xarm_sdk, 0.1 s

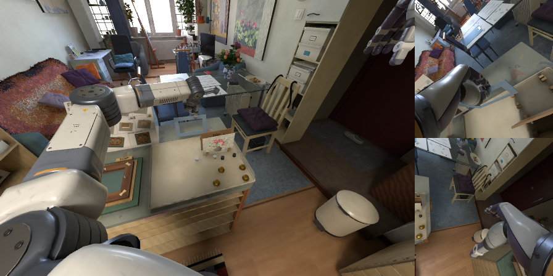R 591 -160 543, 0 0 -100, 100 0 0, 96, tips 15 -12 123, 21 106 124, 4 106 125, -13 107 122, -28 104 102. L 689 371 188, 0 0 -100, -76 -65 0, 0, tips 15 -40 123, 25 -50 125, 7 -52 124, -10 -42 56, -22 -42 51. Base. Head 25 41. Camera 126 36 600, 68 32 -66, 42 -91 0
right.set_servo_cartesian([590.9, -159.9, 543.1, -180.0, 0.0, 90.0])
right.set_gripper_position(850)
right.move_thumb(14.9, -12.0, 123.1)
right.move_index(21.1, 105.6, 124.2)
right.move_middle(3.9, 106.3, 125.3)
right.move_ring(-12.5, 106.7, 121.6)
right.move_little(-28.1, 104.4, 102.2)
left.set_servo_cartesian([689.0, 370.8, 188.4, -179.8, 0.0, -49.7])
left.set_gripper_position(0)
left.move_thumb(15.3, -39.6, 123.3)
left.move_index(25.4, -50.4, 124.7)
left.move_middle(6.7, -52.3, 124.4)
left.move_ring(-10.1, -42.3, 56.2)
left.move_little(-21.9, -41.5, 50.9)
base.move(0.0, 0.0, 0.0)
head.move(24.8, 41.3)

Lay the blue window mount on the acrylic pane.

right.set_servo_cartesian([590.9, -160.8, 543.1, -180.0, 0.0, 90.0])
left.set_servo_cartesian([635.2, 416.1, 189.4, -183.0, -0.2, -49.7])
left.set_gripper_position(1)
left.move_thumb(20.2, -71.6, 106.3)
left.move_index(18.8, -34.7, 116.8)
left.move_middle(4.5, -38.5, 116.2)
left.move_ring(-10.6, -41.9, 56.7)
left.move_little(-21.1, -40.7, 51.5)
